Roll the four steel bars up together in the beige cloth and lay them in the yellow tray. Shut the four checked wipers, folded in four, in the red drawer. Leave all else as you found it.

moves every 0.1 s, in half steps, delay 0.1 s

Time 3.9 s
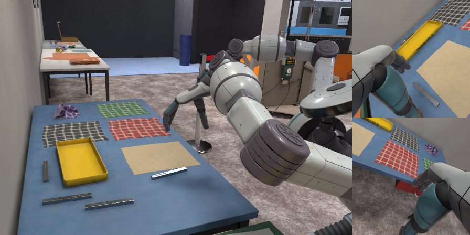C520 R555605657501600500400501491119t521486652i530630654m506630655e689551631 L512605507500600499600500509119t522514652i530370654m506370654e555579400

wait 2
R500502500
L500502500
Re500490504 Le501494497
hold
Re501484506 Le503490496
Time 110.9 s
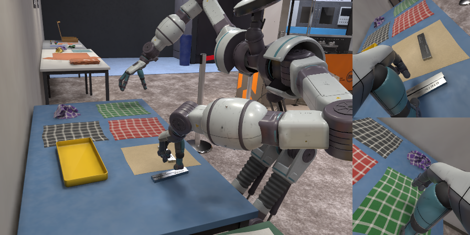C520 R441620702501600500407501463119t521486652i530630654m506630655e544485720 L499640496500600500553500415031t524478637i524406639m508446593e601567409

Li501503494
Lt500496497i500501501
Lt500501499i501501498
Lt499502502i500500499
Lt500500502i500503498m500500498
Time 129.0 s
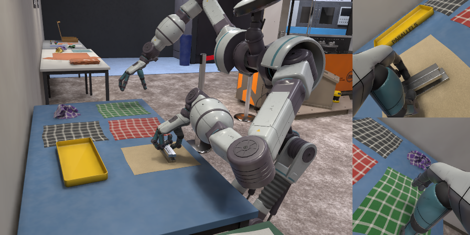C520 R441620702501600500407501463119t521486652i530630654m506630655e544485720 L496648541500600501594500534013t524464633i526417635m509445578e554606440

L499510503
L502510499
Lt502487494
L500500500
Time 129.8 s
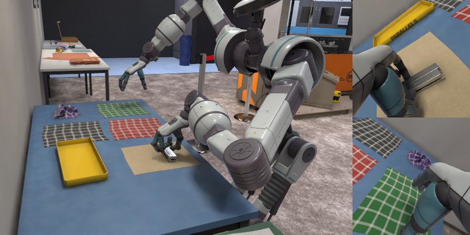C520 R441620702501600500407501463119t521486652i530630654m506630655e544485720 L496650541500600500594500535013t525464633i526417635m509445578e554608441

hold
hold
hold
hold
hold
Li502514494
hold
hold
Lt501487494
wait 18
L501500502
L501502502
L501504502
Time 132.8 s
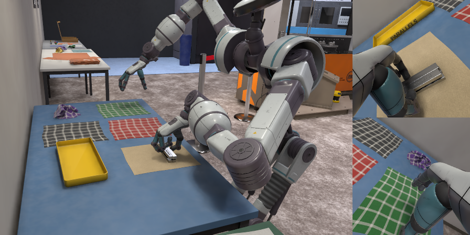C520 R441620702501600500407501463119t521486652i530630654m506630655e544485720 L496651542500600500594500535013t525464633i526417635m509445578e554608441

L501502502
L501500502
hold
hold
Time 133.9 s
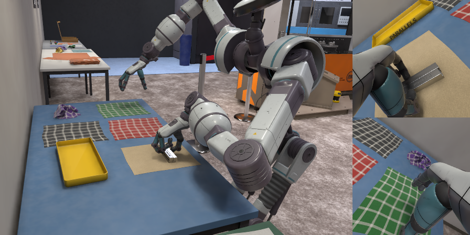C520 R441620702501600500407501463119t521486652i530630654m506630655e544485720 L496652542500600500594500535013t525464633i526417634m509445578e554609441

Lt501487495
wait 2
Lt501489496i502511496
L500500500t500496499i501504499
Lt500501500i500500501
Li500499500
Lt500501500
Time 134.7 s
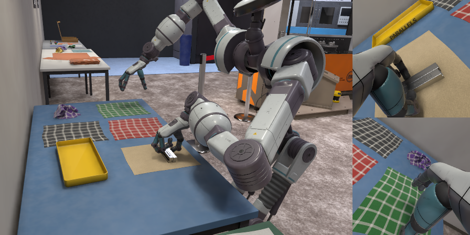C520 R441620702501600500407501463119t521486652i530630654m506630655e544485720 L496651542500600500594500535015t525466633i526416635m509445578e554609441

Lt500501500i500499500
Lt500503500i499497500
Lt500506500i499494500m500501504
Lt500506500i499493500m500501508
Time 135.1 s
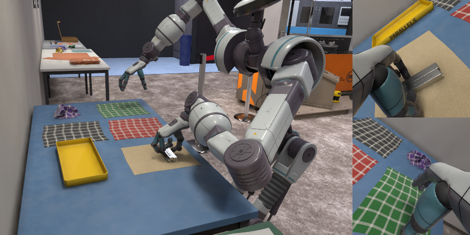C520 R441620702501600500407501463119t521486652i530630654m506630655e544485720 L496652542500600500594500535021t524470633i525412634m509445581e554609441

Li499494500m500502509
Lm500500508
Li500501501m500500506
Lm500499504
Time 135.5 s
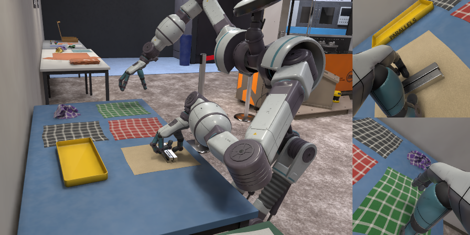C520 R441620702501600500407501463119t521486652i530630654m506630655e544485720 L496652542500600500594500535025t524473633i524408635m509446590e554609441

Li500503500
Lm500500501
Li500501500m500500501
hold
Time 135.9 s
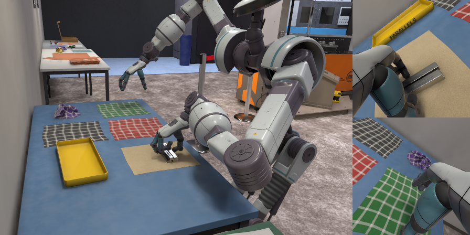C520 R441620702501600500407501463119t521486652i530630654m506630655e544485720 L496652542500600500594500535025t524473633i525410635m509446592e554609441

hold
L500490500
L500480500
L500474500e488486499
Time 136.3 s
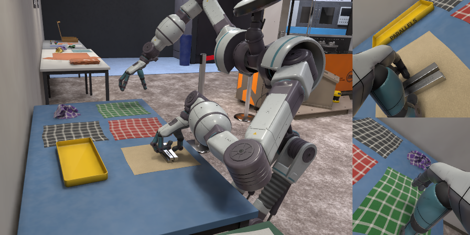C520 R441620702501600500407501463119t521486652i530630654m506630655e544485720 L496649542500600500594500535024t524473633i525410635m509446593e554608441

L500474500e488484499
L500474500
L503474496498504501500
L509470487498512501500
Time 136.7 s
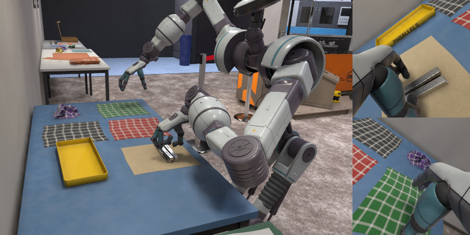C520 R441620702501600500407501463119t521486652i530630654m506630655e544485720 L497644541500600500594500534024t524473633i525411635m509446593e552605440

L515464475500520500500
L517462470500524500500
L515462471500524500500e540452450
L509478482502514499500e527466467
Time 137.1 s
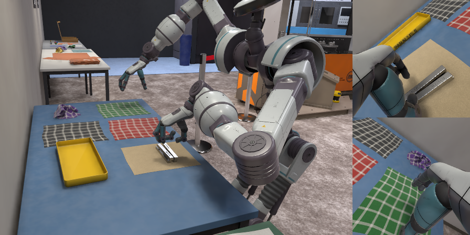C520 R441620702501600500407501463119t521486652i530630654m506630655e544485720 L500636536500600499598501518024t524473633i525411635m509446593e559597431

L504492494
hold
L498500501500500500500
hold
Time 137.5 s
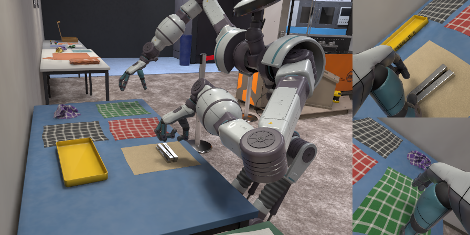C520 R441620702501600500407501463119t521486652i530630654m506630655e544485720 L500635535500600500599500516024t524473633i525411635m509446593e560595430

hold
hold
hold
hold
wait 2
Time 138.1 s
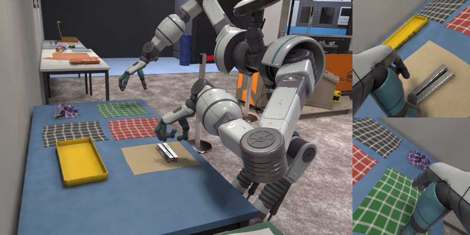C520 R441620702501600500407501463119t521486652i530630654m506630655e544485720 L500635535500600500599500516024t524473633i525411635m509446593e560595430

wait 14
L497500499 B499500500
L494500496 B498500500
L493500494 B496499500
L490500494 B494499500
L488498494 B492499500
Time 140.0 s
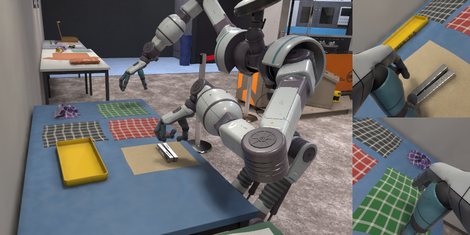C520 R443620703501600500407501463119t521486652i530630654m506630655e545485721 L500635535500600500599500516024t524473633i525411635m509446593e562595430

L486498493 B491499500
L482500491 B490499500
L479500488 B489498499
L478500486 B487498499
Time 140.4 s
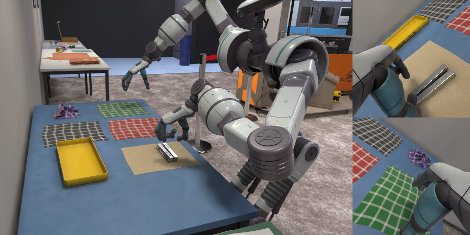C520 R447620705501600500407501464119t521486652i530630654m506630655e549485723 L500635535500600500599500516024t524473633i525411635m509446593e567594431

L477500489 B486498500
L476500487 B485498500
L473498484e502488495 B485498500
L473498484e501486493 B484498500
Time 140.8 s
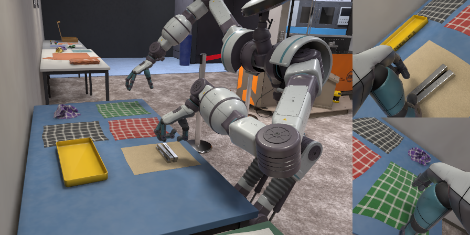C520 R452620708501600500407501464119t521486652i530630654m506630655e555485726 L500635535500600500599500516024t524473633i525411635m509446593e573592434

L472500482 B484498500
L473502484 B484498499
L470500483 B484498499
L471500485 B484498500
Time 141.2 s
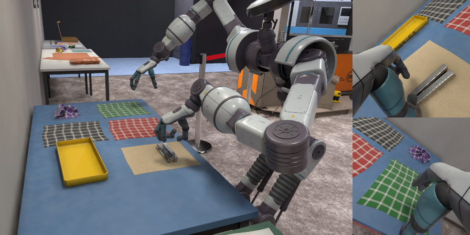C520 R459620712501600500407501464119t521486652i530630654m506630655e561485730 L500635535500600500599500516024t524473633i525411635m509446593e579591436

L473500484 B484497500
L475500485 B485497500
L476500487 B486498500
L476500487e497490499 B486499500
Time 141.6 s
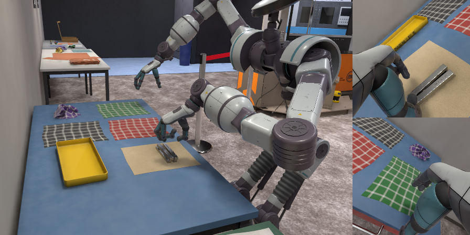C520 R464620715501600500407501464119t521486652i530630654m506630655e567485733 L500635535500600500599500516024t524473633i525411635m509446593e585590439

L478500486e496488497 B487499499
L481500487 B489498499
L482500491 B490498500
L483500492 B491499500
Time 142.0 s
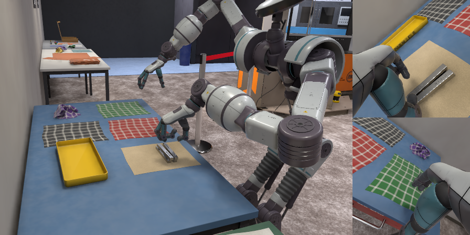C520 R470620718501600500407501464119t521486652i530630654m506630655e572485735 L500635535500600500599500516024t524473633i525411635m509446593e589589441

L486500493 B493499500
L490500494 B495499500
L494500496 B496500500
hold
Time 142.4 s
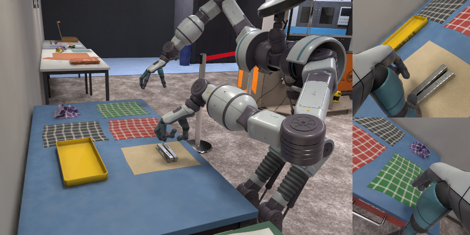C520 R471620719501600500407501464119t521486652i530630654m506630655e574485737 L500635535500600500599500516024t524473633i525411635m509446593e591588443

hold
hold
L497502499
hold
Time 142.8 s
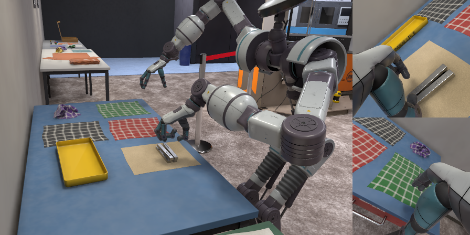C520 R471620719501600500407501464119t521486652i530630654m506630655e574485737 L500635535500600500599500516024t524473633i525411635m509446593e591588443

hold
hold
Lt500501501i500499502m500500501
Lt500506509i500492511m499499512
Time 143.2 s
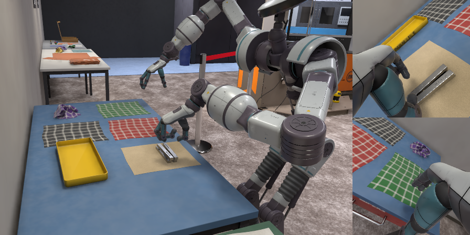C520 R472620719501600500407501464119t521486652i530630654m506630655e574485737 L500635535500600500599500516025t524473634i525410636m509446593e591588443

Lt500519518i501477518m498490535
Lt499531517i502471515m497457554
Lt500533508i506471505m498430546
Lt498521501i505483500m499438524
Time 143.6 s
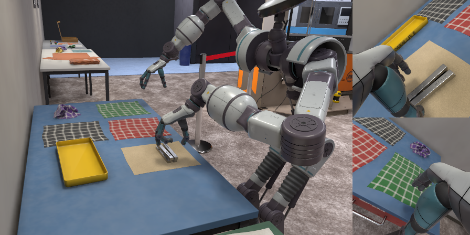C520 R472620719501600500407501464119t521486652i530630654m506630655e574485737 L500635535500600500599500516091t524504653i527378654m505406650e591588443

Lt498509499
Lt498503499m500487499
hold
hold
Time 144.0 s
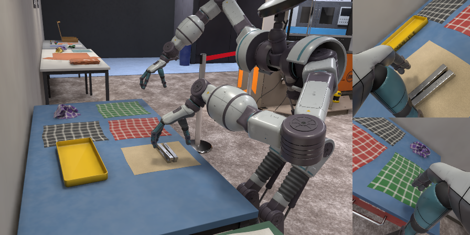C520 R472620719501600500407501464119t521486652i530630654m506630655e574485737 L500635535500600500599500516119t522513652i530370653m505370654e591588443

L497502504500496500500t500491502i500503501m500504500
L495504509501494502500t500488502i500507501m500508500
L494506512499492503500t500486501i500510501m500511500
L494504510499492503500t500488500i500510500m500511500
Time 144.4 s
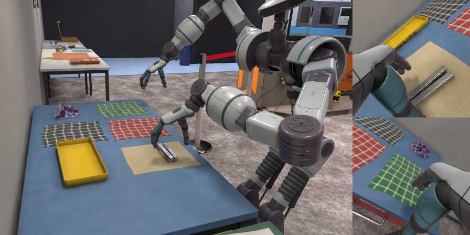C520 R472620719501600500407501464119t521486652i530630654m506630655e574485737 L499636536499600500598501520103t522502653i530378655m506377654e589590444

L493504512499492503500t499489500i500509500m500511500
L494504512498492501500t499489500i500509500m500510500
L494506512498492501500t500491500i500510500m500510500
L494506512499492503500i500511500m500511500
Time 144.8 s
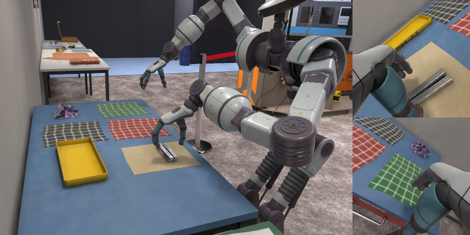C520 R472620719501600500407501464119t521486652i530630654m506630655e574485737 L498637539498600499597502526077t521488653i530390655m506391654e585592447

L494506512499492503500t500496500i500511500m500505500
L494504510500492500500t500497500i500504500m500505500
L494504512500492500500t500502500m500500501
L494506512499492503500t500495500i500503500m500503500
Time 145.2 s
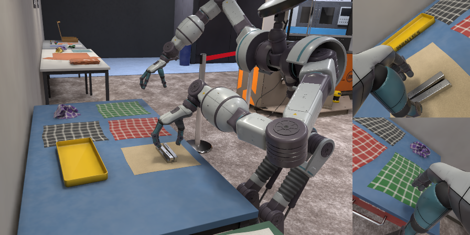C520 R472620719501600500407501464119t521486652i530630654m506630655e574485737 L496638541497600499595503532066t521485653i530398655m506398654e582594450

L494506512499492503500t499500500i500502500m500501500
L494506512499494503500t500496500i500503500m500502500
L494506507499494503500t501488499i500508499m500505499
L497510504t501500500i500500499m500502500e494500505
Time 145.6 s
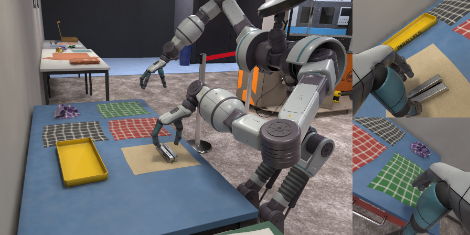C520 R472620719501600500407501464119t521486652i530630654m506630655e574485737 L495639543495600498593506536058t521480653i530403655m506400654e579597453

L499512503t500503500i500498500
L500512500
L500514500m500499500
L500512500
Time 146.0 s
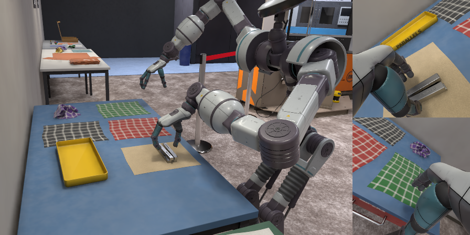C520 R472620719501600500407501464119t521486652i530630654m506630655e574485737 L495642544495600498593506537061t521483653i530401655m506401654e579597454

L500508500
hold
hold
L500508500
L500516500
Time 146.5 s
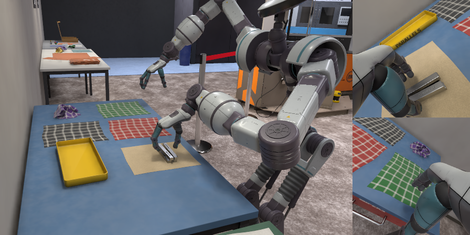C520 R472620719501600500407501464119t521486652i530630654m506630655e574485737 L495643543495600498593506537061t521483653i530401655m506401654e580598454

L500518500
L498518501
L498518501
L498516501
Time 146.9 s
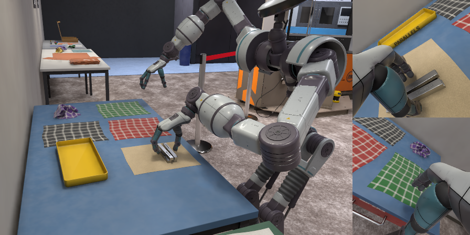C520 R472620719501600500407501464119t521486652i530630654m506630655e574485737 L495647544495600498593506537061t521483653i530401655m506401654e581600454

hold
L500504500
hold
hold
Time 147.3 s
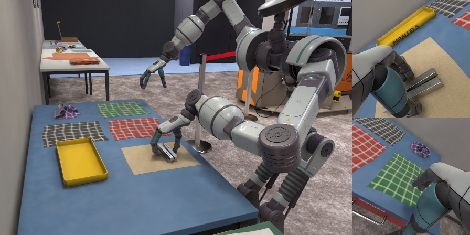C520 R472620719501600500407501464119t521486652i530630654m506630655e574485737 L495649544495600498593506537061t521483653i530401655m506401654e581601454

Lt500498500i500502500m500502500
L500500500t500495500i500505500m500505500
Lt500495500i500505500
Lt500496500i500505500m500505500
Lt500496500i500505500m500505500
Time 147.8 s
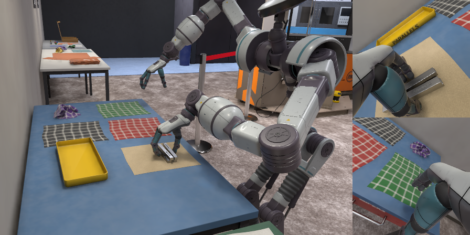C520 R472620719501600500407501464119t521486652i530630654m506630655e574485737 L495649544495600498593506537053t522479653i530406655m506405654e581601454

Li500505500m500505500
Lt500496500i500505500m500505500
Lt500496500i500501500m500505500
Lt500496500i500499500m500499500
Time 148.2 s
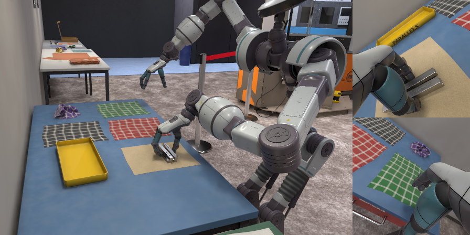C520 R472620719501600500407501464119t521486652i530630654m506630655e574485737 L495649544495600498593506537044t522475653i530411655m506411654e581601454

Lt500498500i500502500m500501500
Lt500494499i500506499m500502499
Lt500490498i500509499m500505499
Lt500488498i500508499m500505499
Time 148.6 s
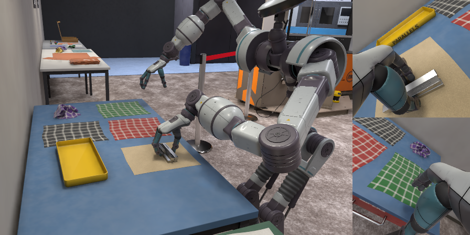C520 R472620719501600500407501464119t521486652i530630654m506630655e574485737 L495649544495600498593506537036t522471653i530415654m506413654e581601454

Li500507498
Lt501492499i500506499m500504500
Li500506499
Lt501492498i500506499
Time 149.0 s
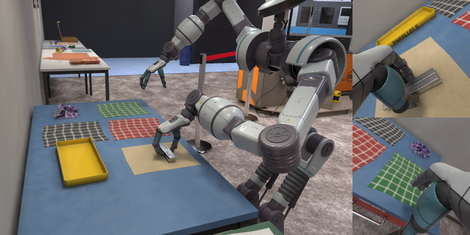C520 R472620719501600500407501464119t521486652i530630654m506630655e574485737 L495649544495600498593506537028t522466652i530418654m506417654e581601454

Lt501491498i500507499m500504499
hold
Li499508498
hold
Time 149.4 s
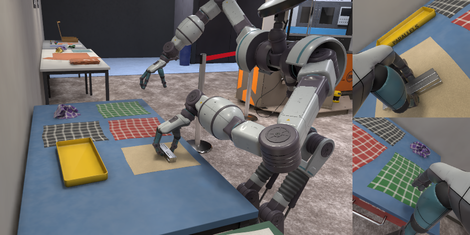C520 R472620719501600500407501464119t521486652i530630654m506630655e574485737 L495649544495600498593506537027t522466652i530418654m506418654e581601454

hold
hold
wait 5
Lt500490498
hold
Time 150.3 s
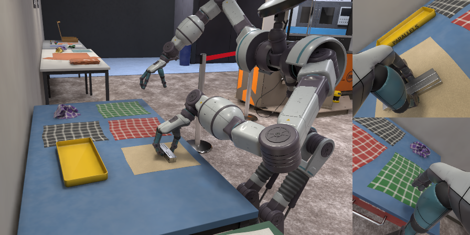C520 R472620719501600500407501464119t521486652i530630654m506630655e574485737 L495649544495600498593506537027t521466653i529419654m506418654e581601454

hold
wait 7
Li500507499
hold
hold
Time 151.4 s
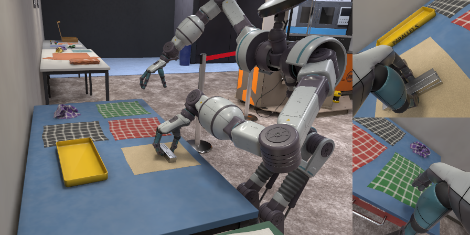C520 R472620719501600500407501464119t521486652i530630654m506630655e574485737 L495649544495600498593506537027t521466653i529419655m506418654e581601454

Li500507498
hold
hold
hold
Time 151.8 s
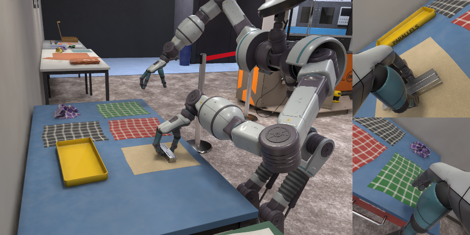C520 R472620719501600500407501464119t521486652i530630654m506630655e574485737 L495649544495600498593506537027t521466653i530419654m506418654e581601454

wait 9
L500500500t500495499i500504499m500502500
Lt500499500i500501500m500501500
L500498500t500501500i500499500m500499500
hold
L500500500t500501500i500499500m500498500
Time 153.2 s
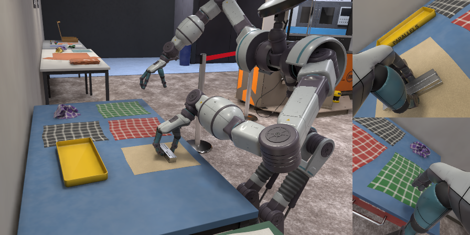C520 R472620719501600500407501464119t521486652i530630654m506630655e574485737 L495648544495600498593506537031t521468653i530417655m505417654e581601454

Li500499500
Lt500504500i500495500m500496500
Lt500506500i500492500m500494500
Lt500507500i500492500m500494500
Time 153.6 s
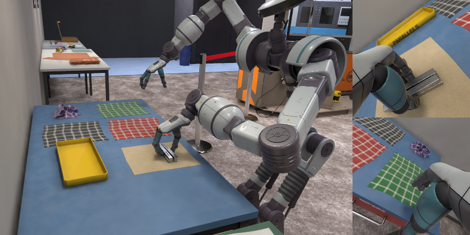C520 R472620719501600500407501464119t521486652i530630654m506630655e574485737 L495648544495600498593506537042t521473653i530411655m505411654e581601454

Lt500504500i500497500m500497500
Lt501500500
Lt500498500
L500490500i500501500e495490498
L500476500e492484497
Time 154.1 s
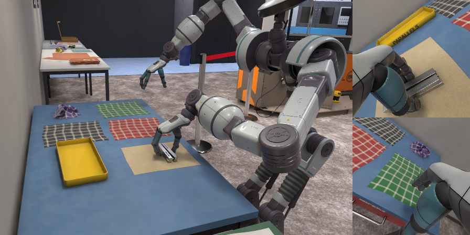C520 R472620719501600500407501464119t521486652i530630654m506630655e574485737 L495648544495600498593506537045t521475653i530409655m505409654e580600454

L500468500e492482497
L500466500
L508470494499506498500
L524478484499516498500
